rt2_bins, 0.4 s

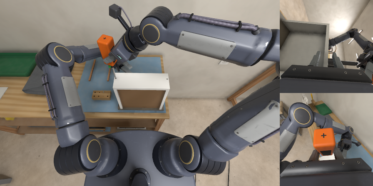R 386 112 427, 28 69 -67, 93 -37 1, 42. L 447 53 274, -70 -71 0, 0 0 100, 40. Base. Head 0 60. Camera 38 0 746, 50 0 -87, 0 -100 0

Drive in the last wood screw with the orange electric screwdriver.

0 128 128 127 128 128 128 182 128 128 128 128 128 128 161 128 128 128 128 128
